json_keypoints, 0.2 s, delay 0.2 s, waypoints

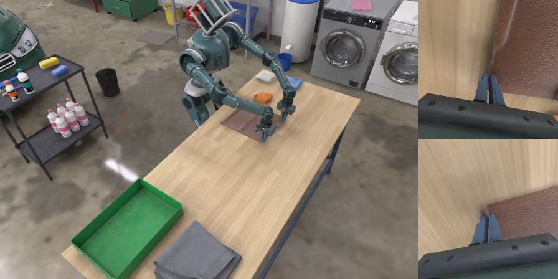R 558 -198 15, -5 1 -100, -100 5 5, 5. L 572 42 15, -5 -1 -100, -100 5 5, 6. Base. Camera 1149 -1467 1350, -45 56 -69, 80 59 -4
{"right": {"points": [563.7, -199.3, 135.1, 570.5, -198.8, 14.6, 545.4, -197.5, 15.8]}, "left": {"points": [578.3, 43.1, 134.8, 559.0, 42.6, 15.6, 584.8, 41.3, 14.2]}, "base": [0.0, 0.0, 0.000]}

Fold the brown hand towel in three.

{"right": {"points": [563.3, -198.4, 131.1, 567.9, -198.7, 10.8, 548.0, -197.7, 11.7]}, "left": {"points": [578.5, 44.3, 130.5, 562.0, 44.1, 11.3, 581.9, 43.1, 10.2]}, "base": [0.3, -0.2, 0.000]}
